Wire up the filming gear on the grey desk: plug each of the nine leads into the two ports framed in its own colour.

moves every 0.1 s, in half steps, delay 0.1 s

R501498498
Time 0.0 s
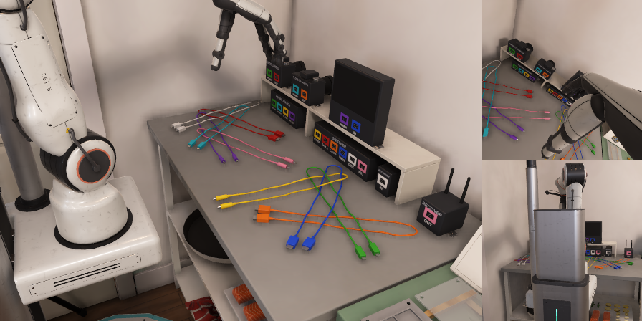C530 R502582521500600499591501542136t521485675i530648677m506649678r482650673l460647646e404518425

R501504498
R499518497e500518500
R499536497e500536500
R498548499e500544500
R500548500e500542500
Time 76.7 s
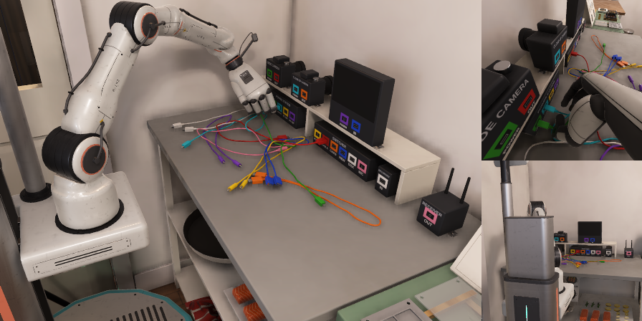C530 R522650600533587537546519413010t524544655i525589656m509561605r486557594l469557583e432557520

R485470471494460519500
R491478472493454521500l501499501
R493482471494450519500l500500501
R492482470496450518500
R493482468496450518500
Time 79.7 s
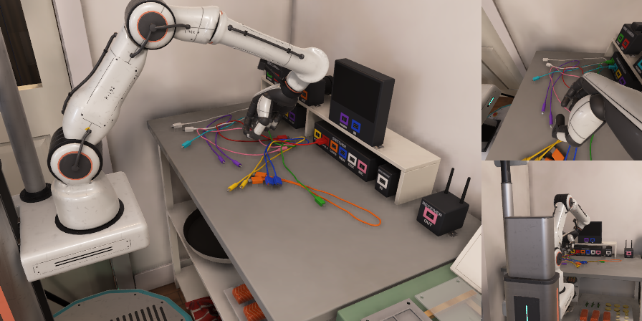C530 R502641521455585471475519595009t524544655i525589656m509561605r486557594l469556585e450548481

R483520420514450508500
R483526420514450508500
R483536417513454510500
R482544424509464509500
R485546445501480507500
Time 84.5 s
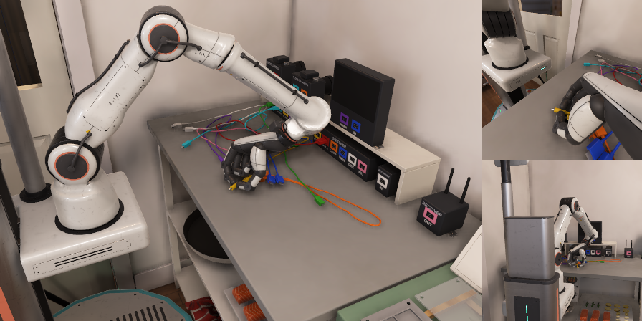C530 R494663490465587465430500571000t526552654i527578655m509561597r486557588l470556579e458553476

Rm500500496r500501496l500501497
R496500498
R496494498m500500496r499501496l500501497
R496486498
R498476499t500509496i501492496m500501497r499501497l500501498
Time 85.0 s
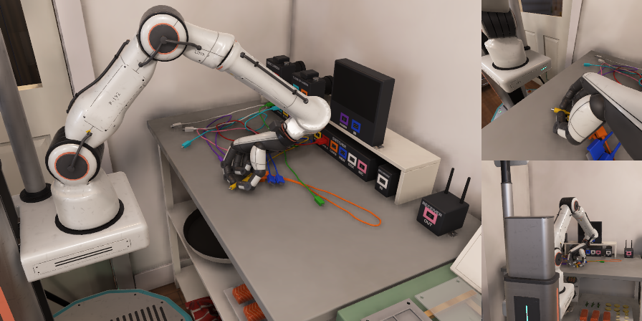C530 R494662490465587465430500571000t525552654i527578656m509561592r486558582l470558574e457553476

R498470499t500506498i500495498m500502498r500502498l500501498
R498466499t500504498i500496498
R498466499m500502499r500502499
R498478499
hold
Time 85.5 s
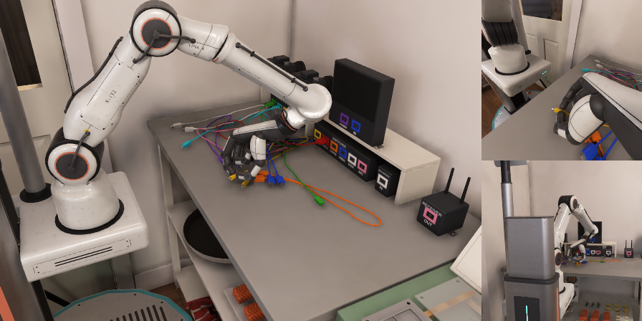C530 R494654490465587465430500571000t525552654i526578656m509564589r486560580l469559572e454550476

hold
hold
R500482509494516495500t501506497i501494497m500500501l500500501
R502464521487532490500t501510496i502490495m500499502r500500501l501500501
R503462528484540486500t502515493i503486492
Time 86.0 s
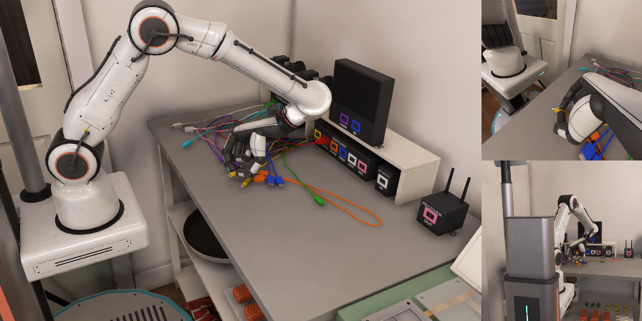C530 R494651491464586465436504576000t525552654i526578656m509564589r486561580l469559572e453549475

R505472533482546485500t502518491i503483490m499500500l501500500
R508478536482550485500t502521489i504480488m500501499r499501499
R509482539484548486500t503523487i503478485
R510482542484548486500t504526485i502475483
R510484542483548484500t505528482i505473480
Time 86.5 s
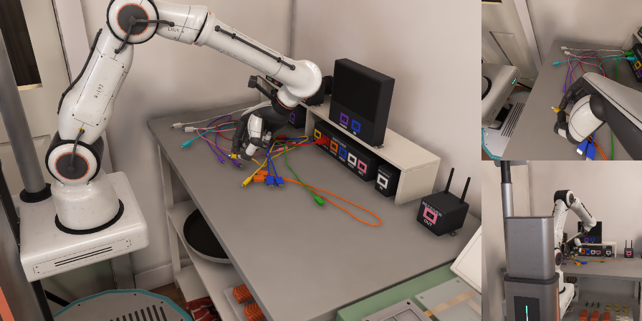C530 R496645501458584466475526593000t524553654i527578656m509564589r485561580l469559572e443543474

R512486541485550484500i506473481
R512486541485550484500t505528483
R515488540486548483500
R516488538486548483500
R516490538486550483500
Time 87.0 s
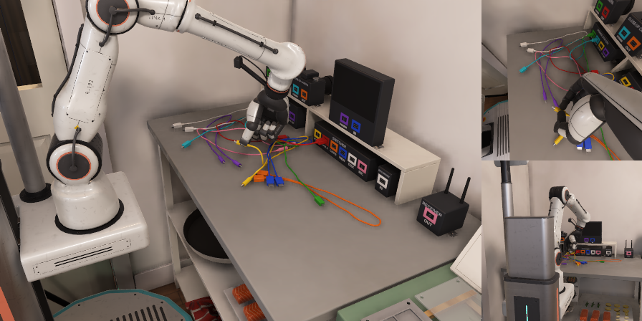C530 R500642513455585472523541588000t524554654i526578656m509564589r485561580l469559572e433538474

R517492536489550482500
R517492536489550482500
R519492535489548482500
R520492533491550481500
R522492530491550481500
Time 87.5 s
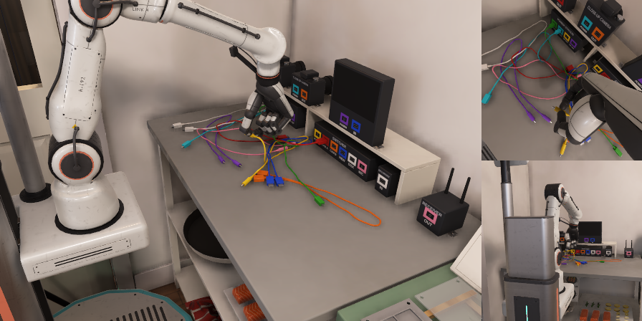C530 R506640523456588482565545561000t525554654i526578656m509564589r485561580l469559572e424535475

R523496528493548481500
R525498527494550480500
R527498523495550478500
R526498520495548478500
R528500519496550479500
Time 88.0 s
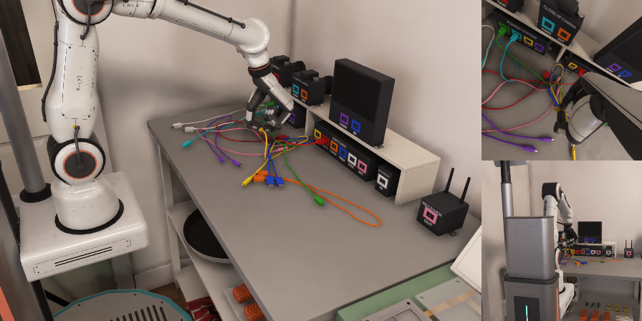C530 R513640531467594495592534521000t525554654i526578656m509564589r485561580l469559572e419534476

R531500518499550478500
R532502517499548478500
R531504514500548476500
R534506511500548476500
R535508509501548474500
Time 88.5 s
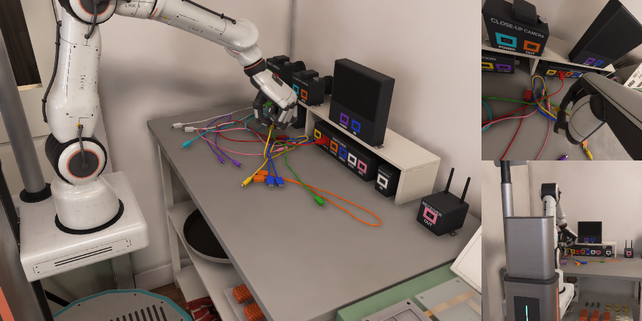C530 R523641537486599506596515475000t525554654i526578657m509564589r485561580l469559572e419535479

R535510509501548474500
R533514509502546472500
R536516508502546470500
R538518508502544470500
R538522508505544469500
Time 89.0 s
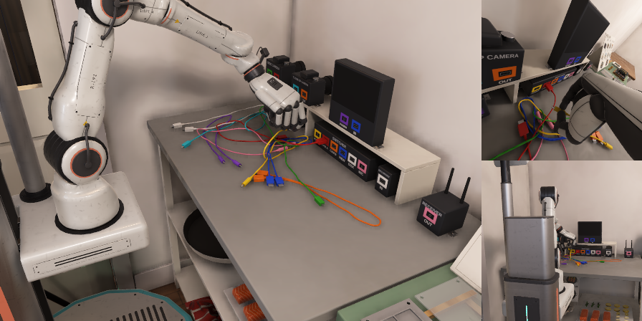C530 R535644539515599508577494436000t525554654i526578656m509564589r485561580l469559572e425538488

R541526507505542469500
R544530509503532475500
R546534510502522481500
R538532508500512489500
R526524505501504494500
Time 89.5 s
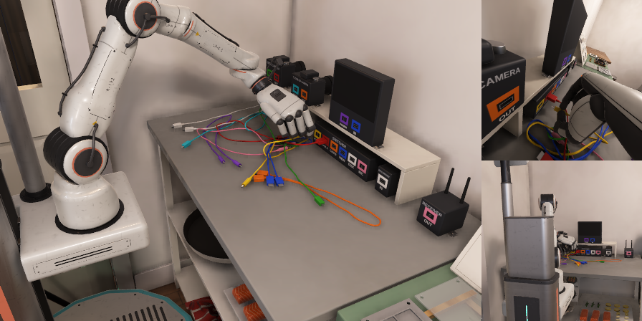C530 R548652542538592503551482416000t525554654i526578656m509564589r485561580l469559572e437547501

R513512501
R503502499t504526484i506474481m500500499
Rt504523487i505477484r500501499l500500499
R499498497500500500500t503519490i504480487m500501497r500501497l500501498
Rt502515492i503484489
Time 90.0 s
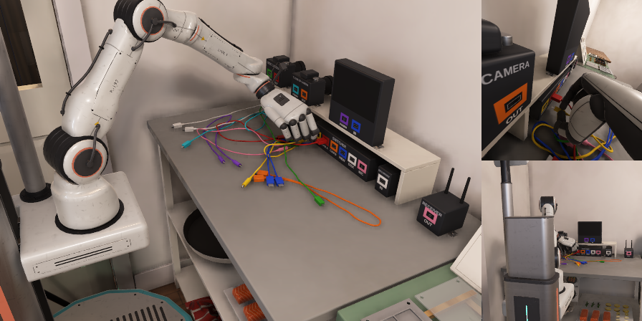C530 R551654543540592503550481416000t525553654i526578656m509564588r485561579l469559572e440551504

Rt502512494i502487492
Rm500499501r500501500l501500501
hold
Rm500499502r500500501l501499501
hold
hold
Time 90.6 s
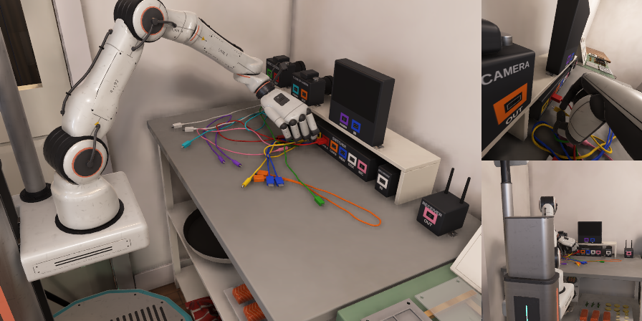C530 R551654543540592503550481416000t525553654i526578656m510564588r486562579l469560571e440551504

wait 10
R500498500
R504498506498498504500
R508498510495496506500
R511498509496496505500
R509498504
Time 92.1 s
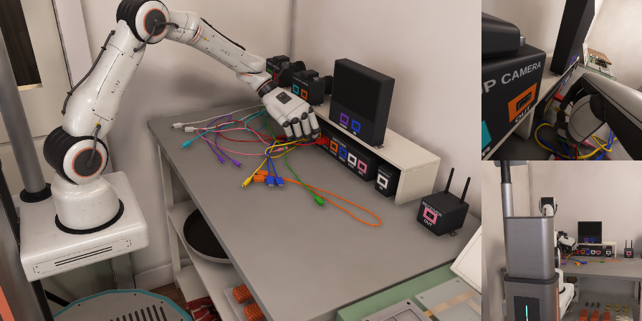C530 R552654545537593501552480417000t525553654i526578656m510564588r486562579l469560571e441552505

R508498501
R506498501
R506498501
R507498499
R505498498
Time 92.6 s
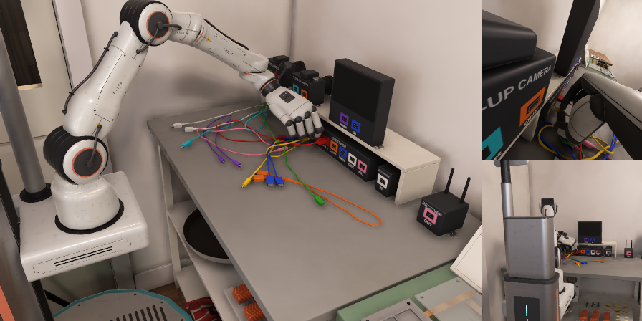C530 R554654545537593501553480417000t525553654i526578656m510564588r486562579l469560571e442553506

Rt502516492i503484490l501500501
Rt503519490i504482488
Rt503521488i504479485
Rt504524487i501475482
Rt506527484i505474480
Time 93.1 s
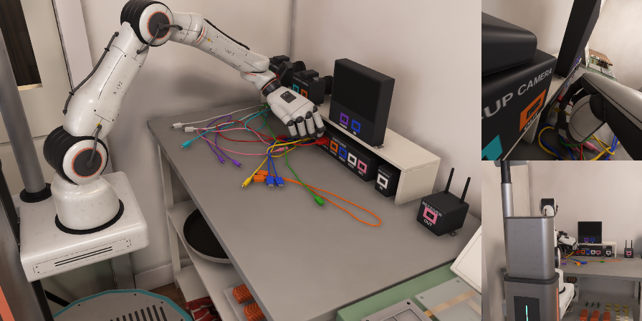C530 R555654545537593501553480417000t523553654i527578657m509564588r486562579l469560572e443553506

Rt506524486i505475482
R501500498t506526484i505474480
R503500499t506523487i505477484l500500499
R504498502t505521488i504479485
Rt506524487i505476483
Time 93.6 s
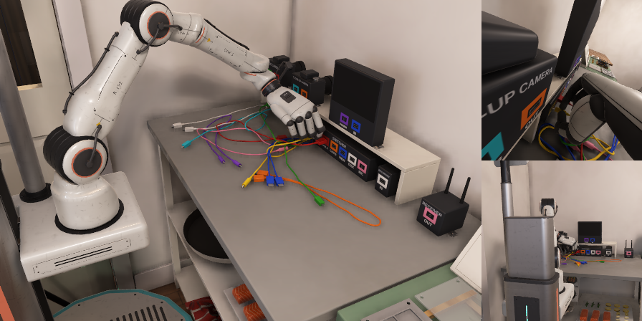C530 R555654546537593501553480417000t523553654i526578656m509564588r486562579l469560571e443554506

Rt507526485i506474481l501500501
Rt507528483i506473479
R503500499
hold
hold
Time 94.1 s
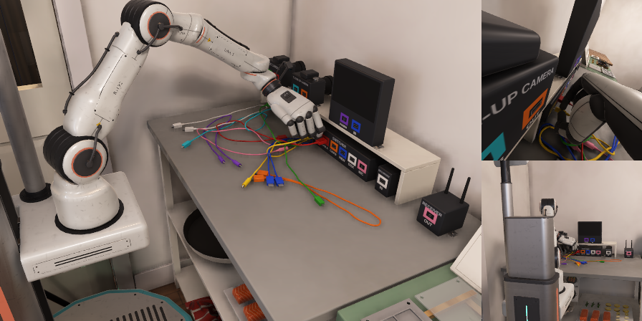C530 R555654546537593501553480417000t523554654i526578656m509564588r486562579l469560572e443554506

R504500502501504498500
R505500502502506495500
R508502506505508494500
R508502506505508494500
R510502507
